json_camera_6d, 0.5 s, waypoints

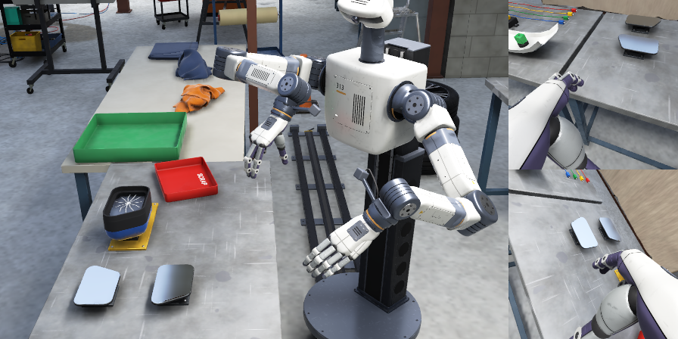R 39 -7 1608, 2 89 45, -79 29 -54, 96, tips 15 -12 123, 23 106 124, 6 106 125, -10 40 66, -22 39 60. L 186 199 1425, -26 54 80, 78 -37 50, 96, tips 15 36 107, 21 -130 107, 4 -131 108, -13 -131 105, -31 -125 83. Base. Camera 975, -2 -89 -45
{"right": {"position": [0.039, -0.007, 1.608], "rotation": [0.618, 0.348, -0.705, -0.786, 0.293, -0.544], "gripper": 0.096, "thumb": [0.015, -0.012, 0.123], "index": [0.023, 0.106, 0.124], "middle": [0.006, 0.106, 0.125], "ring": [-0.010, 0.040, 0.066], "little": [-0.022, 0.039, 0.060]}, "left": {"position": [0.186, 0.199, 1.425], "rotation": [-0.571, -0.752, 0.330, 0.780, -0.371, 0.504], "gripper": 0.096, "thumb": [0.015, 0.036, 0.107], "index": [0.021, -0.130, 0.107], "middle": [0.004, -0.131, 0.108], "ring": [-0.013, -0.131, 0.105], "little": [-0.031, -0.125, 0.083]}, "base": [0.000, 0.000, 0.000]}

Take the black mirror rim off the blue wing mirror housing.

{"right": {"position": [0.039, -0.007, 1.608], "rotation": [0.618, 0.347, -0.705, -0.786, 0.294, -0.544], "gripper": 0.096, "thumb": [0.015, -0.012, 0.123], "index": [0.023, 0.106, 0.124], "middle": [0.005, 0.106, 0.125], "ring": [-0.010, 0.040, 0.066], "little": [-0.021, 0.039, 0.060]}, "left": {"position": [0.010, 0.201, 1.458], "rotation": [-0.496, -0.738, 0.458, 0.850, -0.305, 0.430], "gripper": 0.096, "thumb": [0.015, 0.036, 0.106], "index": [0.021, -0.130, 0.107], "middle": [0.004, -0.131, 0.108], "ring": [-0.013, -0.131, 0.105], "little": [-0.030, -0.125, 0.084]}, "base": [0.000, 0.000, 0.000]}
